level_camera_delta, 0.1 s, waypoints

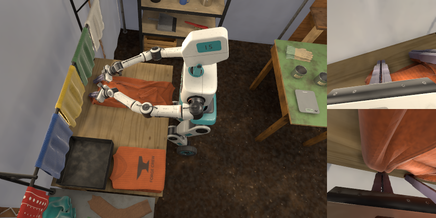R -463 1479 985, -79 60 -12, 16 0 -99, 3. L -478 1481 859, -77 59 24, 29 0 96, 4. Base. Camera 2304, 5 89 45, 100 -6 0

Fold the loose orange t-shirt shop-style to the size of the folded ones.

R500500500501500500517 L500500500500501499516 B500500500
